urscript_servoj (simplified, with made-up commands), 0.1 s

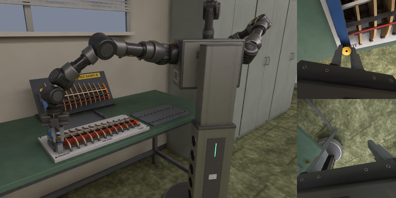R joints -49 140 30 110 -52 19 142, 492 -387 1029, 0 0 -100, 13 -99 0, 110. L joints 67 127 -141 61 -26 40 -133, -218 791 911, 0 0 -100, 8 -100 0, 22. Torso joints 773. Base. Camera -1174 512 1383, 95 -14 -29, -14 -99 0
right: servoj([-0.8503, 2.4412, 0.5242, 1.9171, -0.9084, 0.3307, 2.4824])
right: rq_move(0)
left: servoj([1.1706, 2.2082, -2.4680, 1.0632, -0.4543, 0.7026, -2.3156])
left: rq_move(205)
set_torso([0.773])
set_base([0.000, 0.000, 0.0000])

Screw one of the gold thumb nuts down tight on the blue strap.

right: servoj([-0.8493, 2.4424, 0.5252, 1.9187, -0.9091, 0.3306, 2.4848])
left: servoj([1.1797, 2.2033, -2.4768, 1.0535, -0.4538, 0.7050, -2.3162])
left: rq_move(170)
set_base([0.000, 0.000, -0.0002])
